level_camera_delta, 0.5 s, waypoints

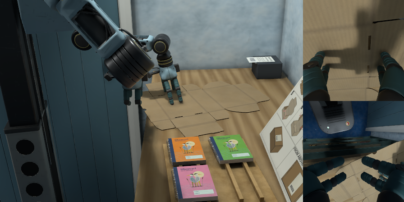R -85 524 1181, 3 97 24, 5 -24 97, 30, tips 19 -24 110, 19 22 110, -19 22 110, -19 -22 110. L 56 594 1401, 17 98 3, -16 -1 99, 112, tips 18 67 131, 19 -70 130, -19 -66 131, -19 66 131. Base. Camera 610, -2 40 91, 100 5 0

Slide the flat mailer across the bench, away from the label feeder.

R492508501503499502507t500498502i500505502m500505502r500495502 L470506516499527500493t501498501i500508503m500500500r500500500 B500500500
